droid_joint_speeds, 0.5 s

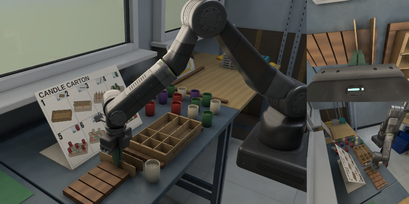R joints -49 58 71 0 51 49, 494 405 41, 0 0 -100, 1 -100 0, 2. Torso joints 482. Base. Camera -53 966 625, 53 -74 -41, -81 -58 1

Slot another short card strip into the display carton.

[0.00, -0.09, 0.00, 0.00, 0.09, 0.00, 1.00, 0.000, 0.000, 0.000, 0.000]
